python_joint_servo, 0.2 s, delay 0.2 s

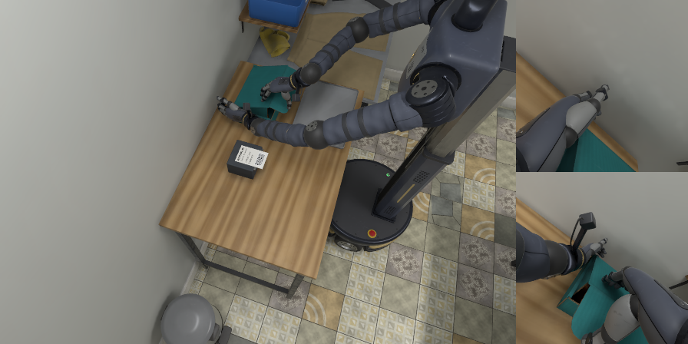R joints 53 3 -77 85 13 -84 74, 543 96 146, 6 0 -100, 100 4 6, 96, tips 16 -7 123, 21 104 125, 4 106 125, -12 107 122, -28 104 103. L joints 52 16 -89 33 59 21 113, 740 95 89, 43 -90 -13, -85 -44 28, 0, tips 64 -96 80, 23 -81 105, 5 -84 111, -13 -79 106, -32 -69 91. Torso joints 831. Base. Camera 258 923 1217, 19 -42 -89, -92 -39 -1
right.servo_j([0.928, 0.047, -1.348, 1.480, 0.235, -1.458, 1.289])
right.gripper.move(0.096)
right.move_thumb(0.016, -0.007, 0.123)
right.move_index(0.021, 0.104, 0.125)
right.move_middle(0.004, 0.106, 0.125)
right.move_ring(-0.012, 0.107, 0.122)
right.move_little(-0.028, 0.104, 0.103)
left.servo_j([0.907, 0.277, -1.557, 0.581, 1.035, 0.363, 1.973])
left.gripper.move(0.000)
left.move_thumb(0.064, -0.096, 0.080)
left.move_index(0.023, -0.081, 0.105)
left.move_middle(0.005, -0.084, 0.111)
left.move_ring(-0.013, -0.079, 0.106)
left.move_little(-0.032, -0.069, 0.091)
torso.move(0.831)
base.move(0.000, 0.000, 0.000)

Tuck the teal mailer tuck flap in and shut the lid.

right.servo_j([0.902, 0.058, -1.359, 1.542, 0.217, -1.510, 1.315])
right.move_thumb(0.015, -0.011, 0.123)
right.move_index(0.021, 0.106, 0.124)
right.move_little(-0.028, 0.105, 0.102)
left.servo_j([0.906, 0.279, -1.555, 0.584, 1.036, 0.361, 1.970])
left.move_thumb(0.064, -0.095, 0.080)
left.move_index(0.023, -0.080, 0.105)
left.move_ring(-0.013, -0.079, 0.107)
left.move_little(-0.032, -0.068, 0.092)
